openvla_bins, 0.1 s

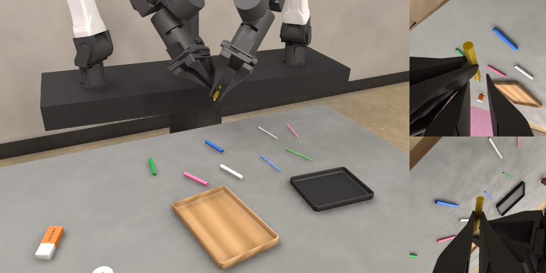R 23 -110 897, 52 86 -3, 76 -48 -43, 7. L 26 -92 866, -48 87 -7, 87 49 5, 20. Camera 453, 1 -87 -49

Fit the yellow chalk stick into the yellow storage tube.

128 128 128 128 128 128 16 128 127 128 129 128 128 70
